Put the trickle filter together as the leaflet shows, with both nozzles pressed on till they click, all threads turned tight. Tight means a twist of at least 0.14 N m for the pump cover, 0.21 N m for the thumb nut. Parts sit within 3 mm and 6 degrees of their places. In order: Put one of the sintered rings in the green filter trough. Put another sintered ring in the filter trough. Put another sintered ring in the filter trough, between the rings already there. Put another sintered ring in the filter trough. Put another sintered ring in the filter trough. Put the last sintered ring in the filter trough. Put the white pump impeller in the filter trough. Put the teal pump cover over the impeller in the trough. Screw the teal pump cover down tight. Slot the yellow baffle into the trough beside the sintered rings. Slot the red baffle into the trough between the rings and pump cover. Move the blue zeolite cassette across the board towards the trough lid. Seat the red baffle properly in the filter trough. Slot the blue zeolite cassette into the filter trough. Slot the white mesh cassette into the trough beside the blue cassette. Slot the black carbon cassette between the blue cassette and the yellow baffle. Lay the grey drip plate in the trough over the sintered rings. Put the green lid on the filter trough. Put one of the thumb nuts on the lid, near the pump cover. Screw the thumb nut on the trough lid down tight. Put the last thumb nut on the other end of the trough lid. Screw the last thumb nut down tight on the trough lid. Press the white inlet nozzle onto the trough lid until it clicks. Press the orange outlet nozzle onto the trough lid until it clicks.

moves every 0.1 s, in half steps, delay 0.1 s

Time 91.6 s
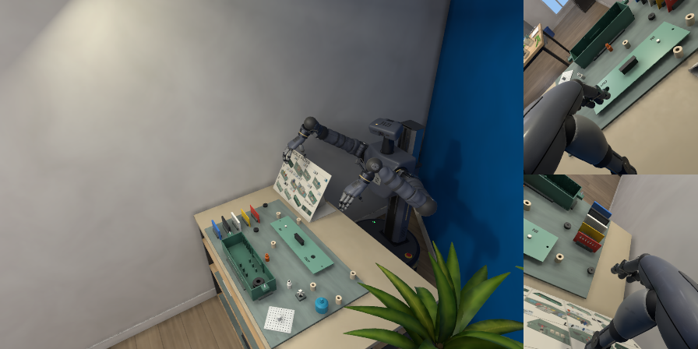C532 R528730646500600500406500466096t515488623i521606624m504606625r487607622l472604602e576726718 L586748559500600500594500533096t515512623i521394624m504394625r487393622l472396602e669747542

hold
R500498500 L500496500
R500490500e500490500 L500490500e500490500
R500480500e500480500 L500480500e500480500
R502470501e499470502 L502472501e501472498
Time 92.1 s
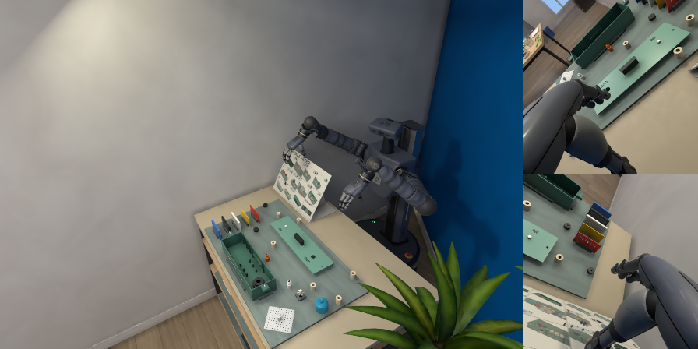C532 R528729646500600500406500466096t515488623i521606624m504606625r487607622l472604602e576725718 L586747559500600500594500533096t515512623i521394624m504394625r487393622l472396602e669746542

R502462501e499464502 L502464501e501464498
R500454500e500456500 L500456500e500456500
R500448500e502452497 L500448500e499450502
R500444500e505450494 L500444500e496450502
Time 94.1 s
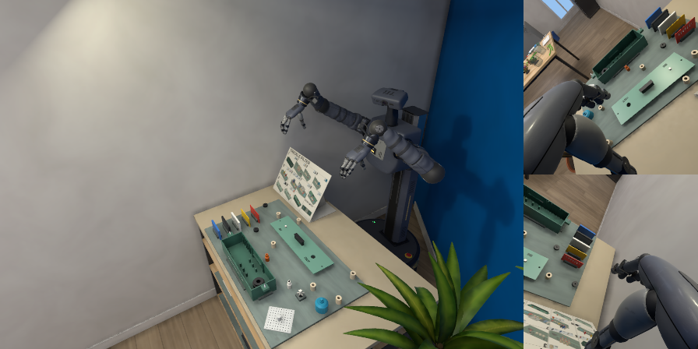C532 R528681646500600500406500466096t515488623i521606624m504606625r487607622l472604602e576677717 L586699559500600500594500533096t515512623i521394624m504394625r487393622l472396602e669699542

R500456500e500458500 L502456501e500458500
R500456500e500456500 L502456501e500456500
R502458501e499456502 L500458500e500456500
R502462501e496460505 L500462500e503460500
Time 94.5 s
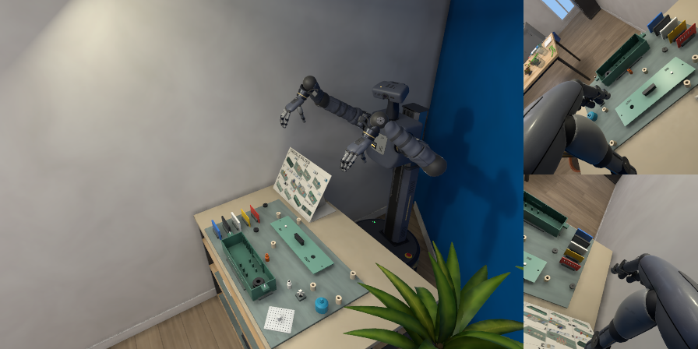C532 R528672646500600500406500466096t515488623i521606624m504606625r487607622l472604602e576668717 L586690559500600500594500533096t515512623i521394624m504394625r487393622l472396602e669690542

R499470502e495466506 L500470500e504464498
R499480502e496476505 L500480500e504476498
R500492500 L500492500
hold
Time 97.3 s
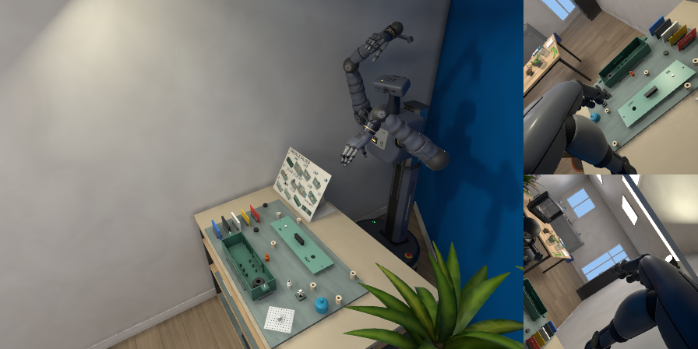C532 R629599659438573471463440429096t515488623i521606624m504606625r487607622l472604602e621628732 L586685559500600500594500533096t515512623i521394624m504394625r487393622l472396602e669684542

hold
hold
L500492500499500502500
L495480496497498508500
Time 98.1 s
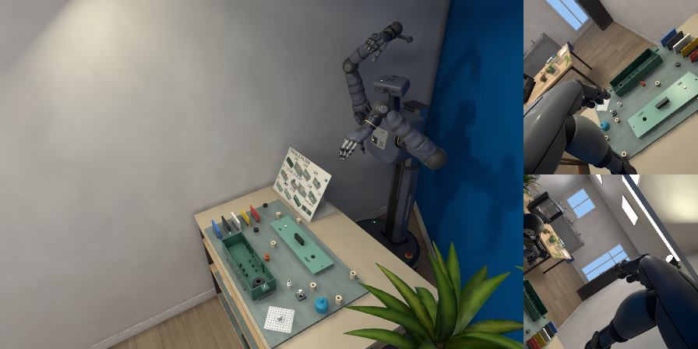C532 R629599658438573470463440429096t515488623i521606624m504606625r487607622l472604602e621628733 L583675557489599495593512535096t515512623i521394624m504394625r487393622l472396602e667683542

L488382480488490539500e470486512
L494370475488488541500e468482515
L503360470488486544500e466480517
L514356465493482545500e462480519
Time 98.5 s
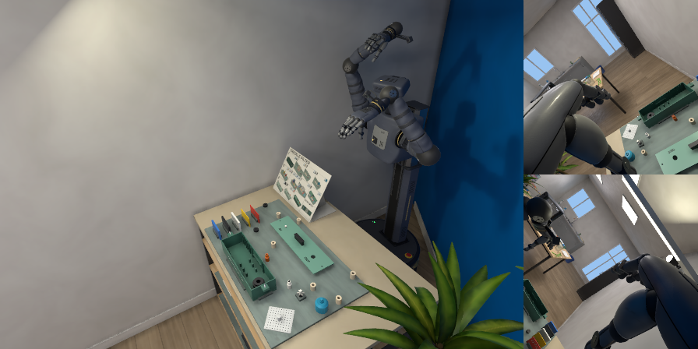C532 R629599659438573470463440429096t515488623i521606624m504606625r487607622l472604602e621628732 L580649551462591484582541540096t515512623i521394624m504394625r487393622l472396602e661680545

L525360458497480546500e460480522
R500500500 L534370450503480545500e459482524
L540386442508480542500e456486527
L543406435513478538500e458484528
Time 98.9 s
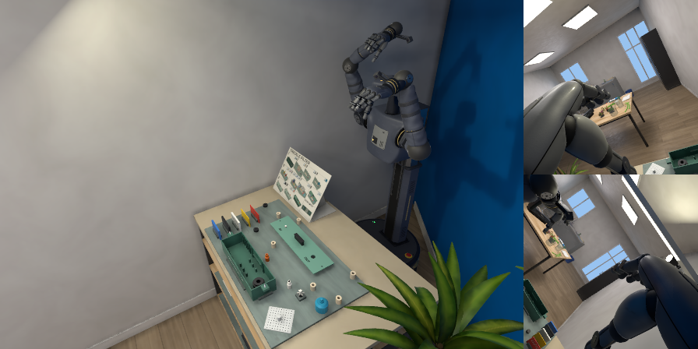C532 R629599659438573470463440429096t515488623i521606624m504606625r487607622l472604602e621628732 L586617540435573477555565552096t515512623i521394624m504394625r487393622l472396602e650674551

L541430428518478532500e459486529
L535454426520480526500e459486529
L524478427524482518500e460488532
L513500429526484513500e463490532
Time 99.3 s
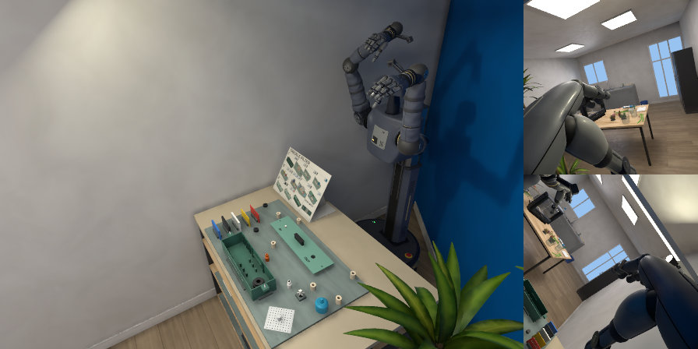C532 R629599659438573470463440429096t515488623i521606624m504606625r487607622l472604602e621628732 L593606527426563477536566566096t515512623i521394624m504394625r487393622l472396602e644672556

L502516436527486508500e467492530
L490530444526488503500e467494530
L482540455524492498500e468494528
L476544466521494496500e470496525
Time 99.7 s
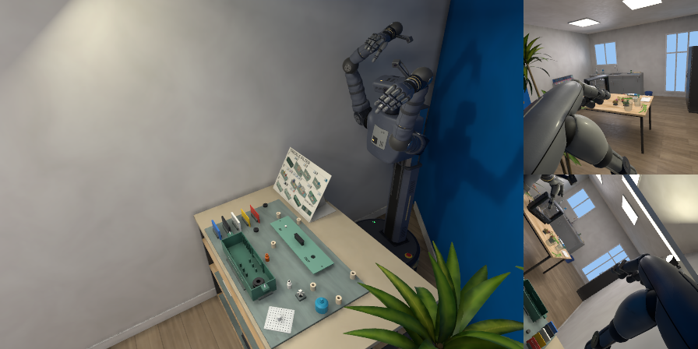C532 R629599658438573470463440429096t515488623i521606624m504606625r487607622l472604602e621628732 L592610514425564484527553581096t515512623i521394624m504394625r487393622l472396602e637669562

L474542475518496494500e477496523
L474538482515498491500e482496519
L479532488511500493500e486496515
L485524493509500495500e491498511
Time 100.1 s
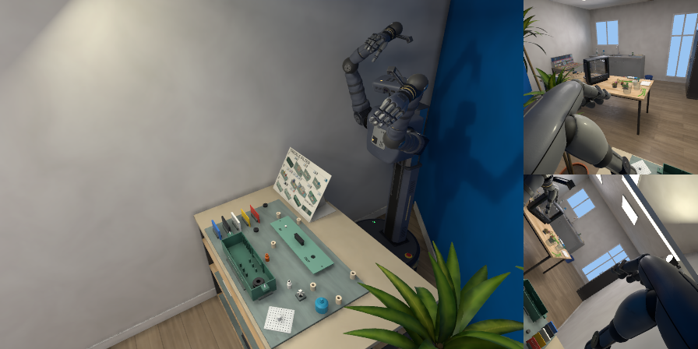C532 R629599658438573470463440429096t515488623i521606624m504606625r487607622l472604602e621628732 L587619509428569491528540587096t515512623i521394624m504394625r487393622l472396602e632669567

L491516495e495500506
hold
L500500500
hold
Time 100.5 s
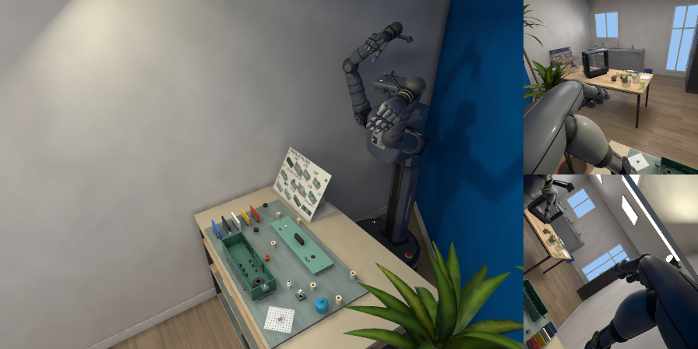C532 R629599658438573470463440429096t515488623i521606624m504606625r487607622l472604602e621628732 L585622508429570493529537588096t515512623i521394624m504394625r487393622l472396602e630669569

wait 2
L503500500
L508504493501498498500
L513508487504496498500e499496504
L519512482506496499500e497492508
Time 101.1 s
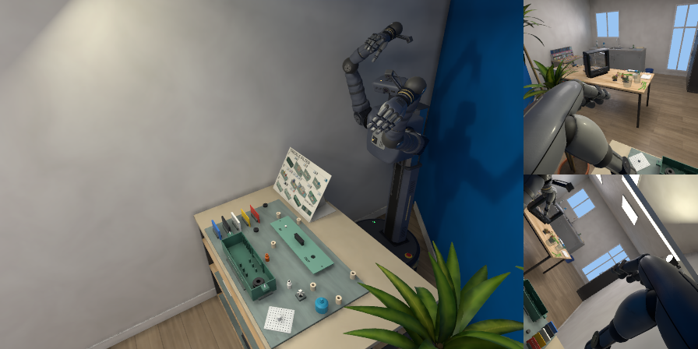C532 R629599659438573470463440429096t515488623i521606624m504606625r487607622l472604602e621628732 L586623507430571493528536589096t515512623i521394624m504394625r487393622l472396602e631669568

L523516477506496499500e498492506
L528522474507496498500e501492506
L529530472511496496500e501492508
L528540471512496494500e499490507
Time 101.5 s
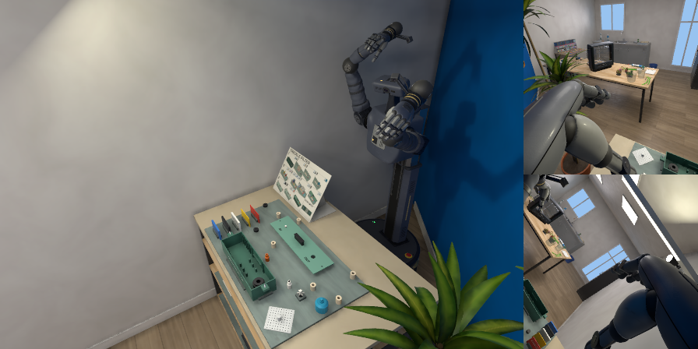C532 R629599659438573470463440429096t515488623i521606624m504606625r487607622l472604602e621628732 L591627502431572495526531591096t515512623i521394624m504394625r487393622l472396602e630667570

L528550471515496491500e498490509
L527560473516498490500e498490509
L521568476518500486500e500488513
L515578484521504483500e500490513
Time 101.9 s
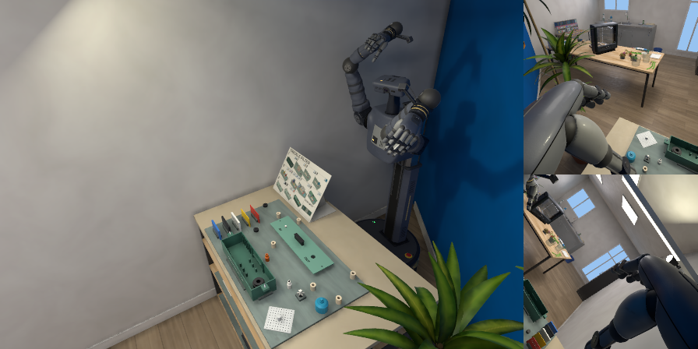C532 R629599658438573470463440429096t515488623i521606624m504606625r487607622l472604602e621628732 L597639496435576502526519595096t515512623i521394624m504394625r487393622l472396602e630665572

L509586492520508480500e499488512
L502592501522512479500e498488516
L495596513521516476500e496488515
L489596524521520473500e498488516
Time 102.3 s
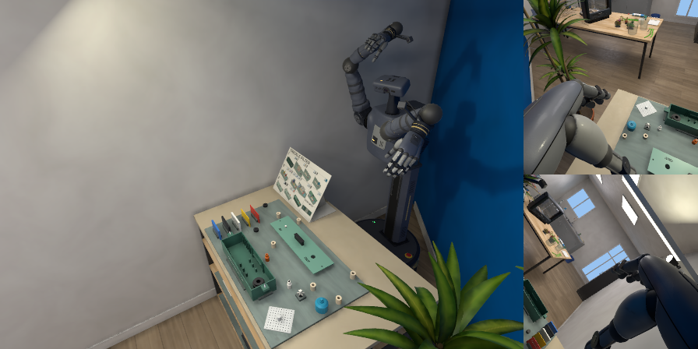C532 R629599658438573470463440429096t515488623i521606624m504606625r487607622l472604602e621628732 L599660497449583522535497593096t515512623i521394624m504394625r487393622l472396602e630662575

L484596533521524473500e498488516
L481592544521528473500e498488516
L479586552519534472500e498488516
L477578558517536472500e495490516
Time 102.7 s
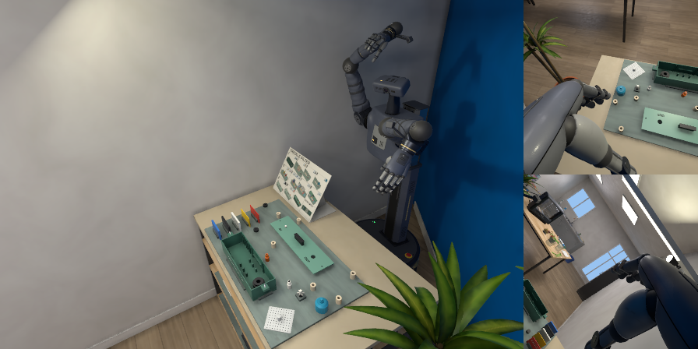C532 R629599658438573470463440429096t515488623i521606624m504606625r487607622l472604602e621628732 L596678505469586541549478584096t515512623i521394624m504394625r487393622l472396602e629660578

L476570563514538473500e495490519
L477562566513540474500e499490517
L479554565510540477500e498490516
L484544563508540481500e496492518
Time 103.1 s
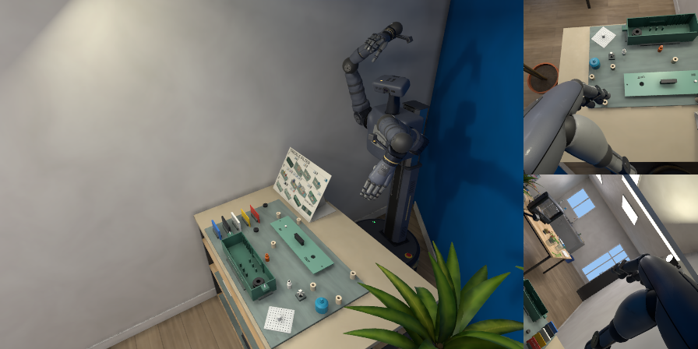C532 R629599659438573470463440429096t515488623i521606624m504606625r487607622l472604602e621628732 L592694521503584555566457562096t515512623i521394624m504394625r487393622l472396602e628657582

L486536560505538481500e495490516
L487530553504536482500e497492513
L489524547504532485500e499494512
L492518539504528488500e497496510
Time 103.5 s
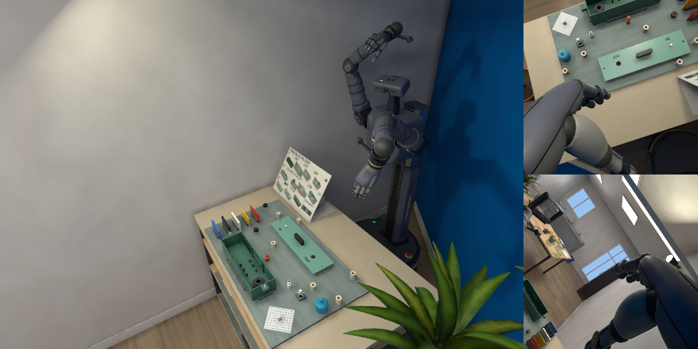C532 R629599659438573470463440429096t515488623i521606624m504606625r487607622l472604602e621628732 L590701531526580554573447543096t515512623i521394624m504394625r487393622l472396602e628656585

L494512533502524491500e497494508
L495510526501518493500e499496507
L495506519501514496500e501498506
L497502510500508497500e500498503
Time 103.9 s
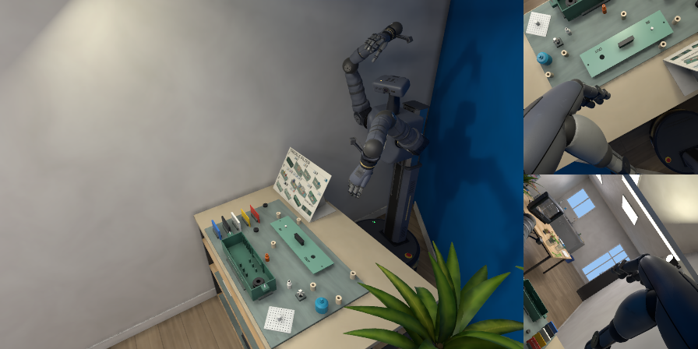C532 R629599659438573470463440429096t515488623i521606624m504606625r487607622l472604602e621628732 L590703538540577550576442530096t515512623i521394624m504394625r487393622l472396602e627655587

hold
L502500501
hold
L500500500
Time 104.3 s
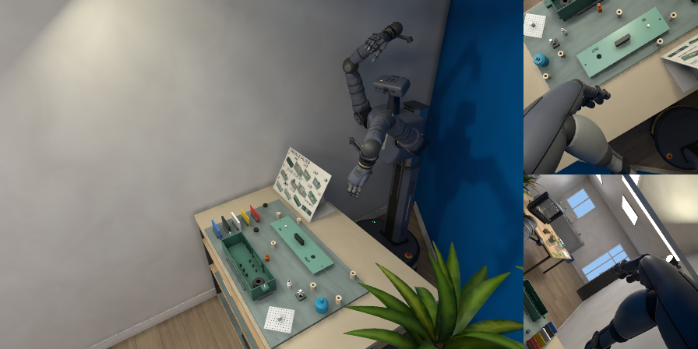C532 R629599658438573470463440429096t515488623i521606624m504606625r487607622l472604602e621628732 L590703538541577549576441528096t515512623i521394624m504394625r487393622l472396602e627655588

hold
E514505
E540514
E575526
E604536
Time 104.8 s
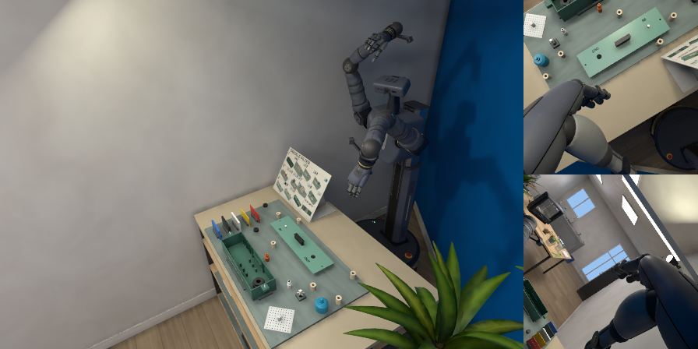C532 R629599659438573470463440429096t515488623i521606624m504606625r487607622l472604602e621628732 L589703538541577549576441529096t515512623i521394624m504394625r487393622l472396602e627655588

E621542
E620542
E602536
E569525
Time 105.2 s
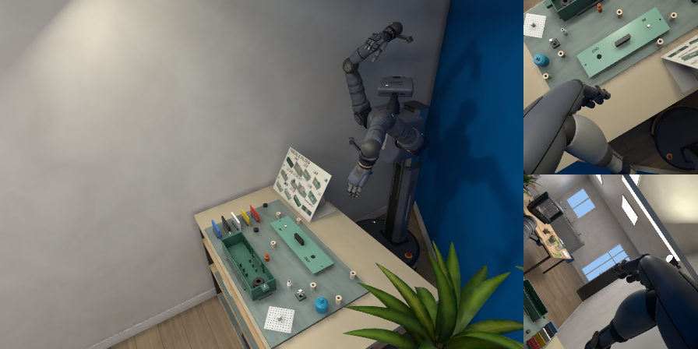C532 R629599659438573470463440429096t515488623i521606624m504606625r487607622l472604602e621628732 L590703538541577549576441529096t515512623i521394624m504394625r487393622l472396602e627655588

hold
hold
hold
hold
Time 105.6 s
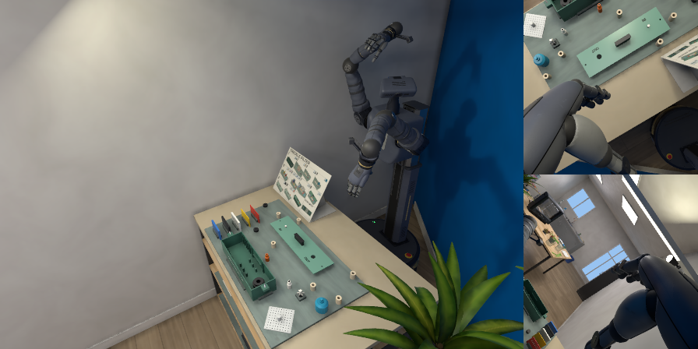C532 R629599659438573470463440429096t515488623i521606624m504606625r487607622l472604602e621628732 L590703538541577549576441529096t515512623i521394624m504394625r487393622l472396602e627655588

hold
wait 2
B497500505
B492500517
B484500534
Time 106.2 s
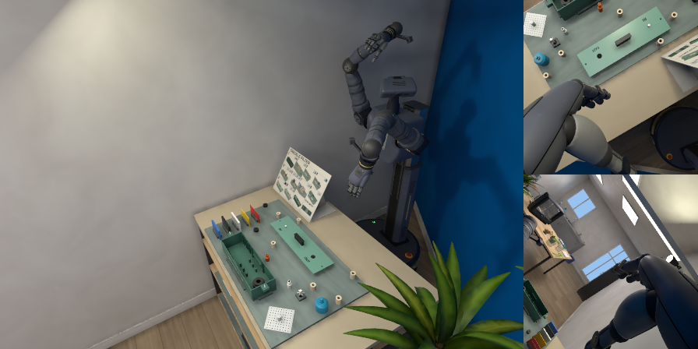C532 R629599658439573470463440429096t515488623i521606624m504606625r487607622l472604602e621628732 L591704538541577549575441529096t515512623i521394624m504394625r487393622l472396602e628655588

L510498499 B477499549
R514498499 B471498561
L512496499 B467498568
B465498570
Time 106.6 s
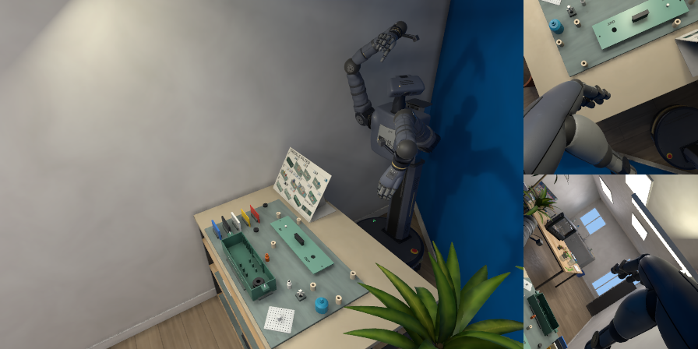C532 R646599654445573460477440424096t515488623i521606624m504606625r487607622l472604602e624628726 L630704529531577556569441542096t515512623i521394624m504394625r487393622l472396602e657655585

B466498570
B468498568
B471498561
B476499549
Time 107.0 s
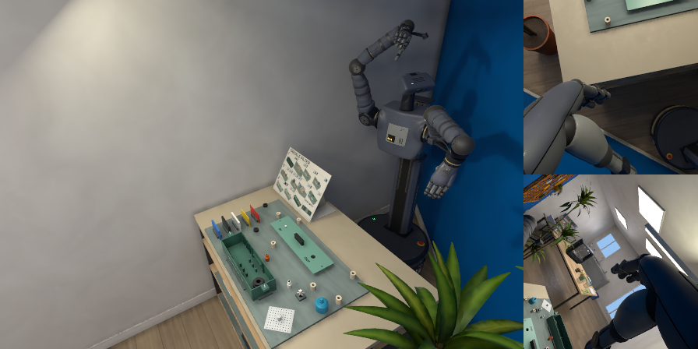C532 R664599654454573449492440421096t515488623i521606624m504606625r487607622l472604602e628628719 L674703528519577561559441555096t515512623i521394624m504394625r487393622l472396602e689654588

B482499535
L492502500 B490499520
B499500508
L488502498 B510500504
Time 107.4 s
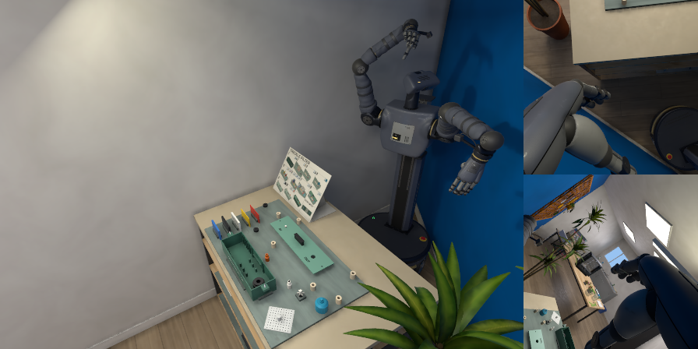C532 R672598655458573446498440420096t515488623i521606624m504606625r487607622l472604602e630628717 L690703530515577562555442559096t515512623i521394624m504394625r487393622l472396602e700654591

B521500510
B533500518
B543501525
L501504492 B552501531
